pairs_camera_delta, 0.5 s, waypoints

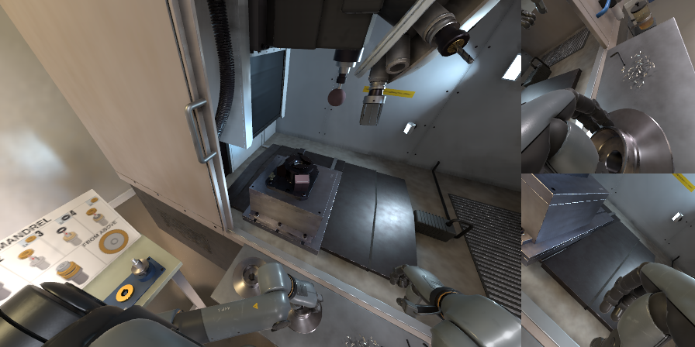R 383 325 479, 1 76 65, 34 -61 71, 30, tips 17 23 124, 26 70 125, 6 70 124, -15 71 121. L 135 441 578, 0 77 64, -100 2 -2, 65, tips 15 -5 123, 27 -85 125, 6 -89 124, -14 -43 57. Base. Head 20 40. Camera 796, 0 -77 -64

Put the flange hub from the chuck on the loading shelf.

R: position x=+1 y=+0 z=+0 rotation rx=-0.3 ry=-0.4 rz=+0.4 thumb thumb_x=+0 thumb_y=+1 thumb_z=+0 index index_x=+0 index_y=+0 index_z=+0 middle middle_x=+0 middle_y=+0 middle_z=+0 ring ring_x=+0 ring_y=+0 ring_z=+0 | L: position x=+0 y=+4 z=+3 rotation rx=-0.1 ry=+0.0 rz=+0.2 grip=+4 thumb thumb_x=+1 thumb_y=+3 thumb_z=+0 index index_x=+0 index_y=-3 index_z=+0 middle middle_x=+0 middle_y=-1 middle_z=+0 ring ring_x=+0 ring_y=+1 ring_z=+1 | base forward=+0 left=+0 turn_left=+0.1 | head pan=-0.1 tilt=-0.1
